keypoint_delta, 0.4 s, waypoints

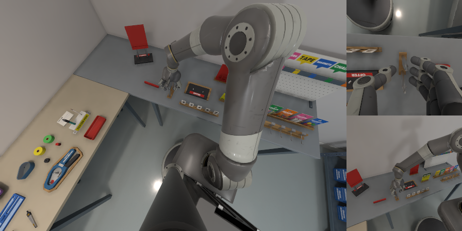R -21 679 483, -10 99 4, -93 -10 36, 34, tips 0 -33 176, 30 24 178, 0 24 178, -30 24 178. Base. Camera 817, 0 93 36, 100 0 0

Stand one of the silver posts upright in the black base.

R497534500484498507514501495t500507499i500497500m500497500r500497500
